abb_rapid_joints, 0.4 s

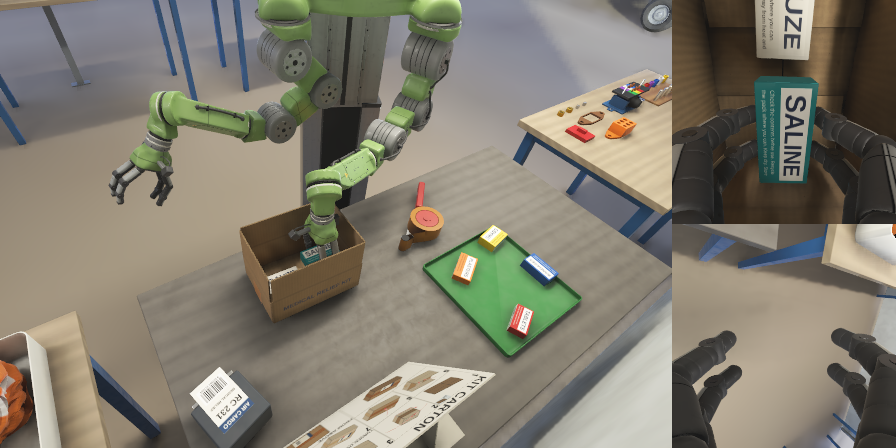R joints 63 -45 96 69 37 -104 25, 307 -599 199, 33 -47 -82, 47 -67 57, 86, tips 19 -51 147, 18 51 147, -18 51 146, -18 -51 147. L joints -42 6 68 31 48 -132 111, 448 -132 83, -1 0 -100, -93 -37 1, 43, tips 18 30 146, 18 -29 146, -18 -29 146, -18 30 146. Torso joints 650. Base. Camera 1086 -235 910, -66 15 -73, 14 99 7
T_ROB_R: MoveAbsJ [63.0,-44.8,96.2,69.4,37.1,-103.8,25.4], vmax, fine, tool0;
T_ROB_R: g_MoveTo 85.6;
T_ROB_R: Set_thumb [18.7,-50.6,146.7];
T_ROB_R: Set_index [18.4,51.0,146.8];
T_ROB_R: Set_middle [-18.4,50.6,146.4];
T_ROB_R: Set_ring [-18.4,-50.8,146.5];
T_ROB_L: MoveAbsJ [-41.8,5.9,67.6,30.5,48.3,-131.7,111.5], vmax, fine, tool0;
T_ROB_L: g_MoveTo 42.8;
T_ROB_L: Set_thumb [18.2,29.9,146.3];
T_ROB_L: Set_index [18.4,-28.9,146.1];
T_ROB_L: Set_middle [-18.4,-28.9,146.2];
T_ROB_L: Set_ring [-18.4,29.7,146.3];
Set_torso [650.4];
Set_base [0.0,0.0,0.0];

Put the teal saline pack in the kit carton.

T_ROB_R: g_MoveTo 85.0;
T_ROB_R: Set_thumb [18.7,-50.8,146.7];
T_ROB_R: Set_index [18.4,50.7,146.8];
T_ROB_R: Set_middle [-18.4,50.8,146.4];
T_ROB_R: Set_ring [-18.4,-51.0,146.2];
T_ROB_L: MoveAbsJ [-41.7,5.6,60.2,33.0,42.2,-122.4,105.5], vmax, fine, tool0;
T_ROB_L: g_MoveTo 28.0;
T_ROB_L: Set_thumb [18.1,25.9,145.3];
T_ROB_L: Set_index [18.4,-22.8,145.1];
T_ROB_L: Set_middle [-18.4,-22.9,145.2];
T_ROB_L: Set_ring [-18.4,23.3,145.3];
